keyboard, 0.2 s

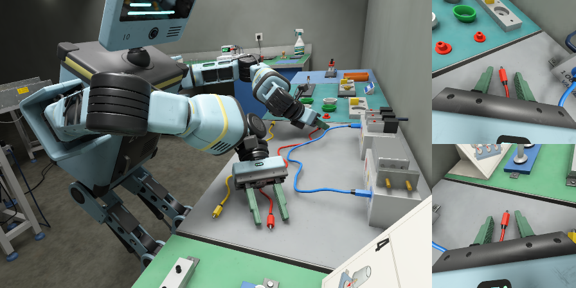R 73 358 421, 11 58 -80, -99 -1 -14, 46. L 338 358 884, 76 57 30, 37 -1 -93, 46. Base. Camera 374, -4 41 91, 99 11 0

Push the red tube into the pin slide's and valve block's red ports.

R> x40 L> x40
